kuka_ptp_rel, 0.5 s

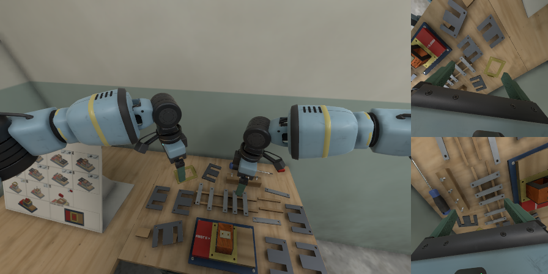R joints 125 30 -114 99 99 -67 -8, 505 -128 121, 2 7 -100, -95 30 0, 106. L joints 117 26 -93 93 94 -88 6, 513 102 181, 0 0 -100, 87 49 0, 106. Torso joints 440. Head 0 38. Camera 182 0 564, 79 0 -62, 0 -100 0

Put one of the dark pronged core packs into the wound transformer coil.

R: PTP_REL {A1 -10.48, A2 -15.37, A3 3.31, A4 -28.61, A5 1.98, A6 3.03, A7 -6.71}
L: PTP_REL {A1 -6.96, A2 1.86, A3 -3.30, A4 -1.66, A5 -6.57, A6 6.27, A7 -35.05}
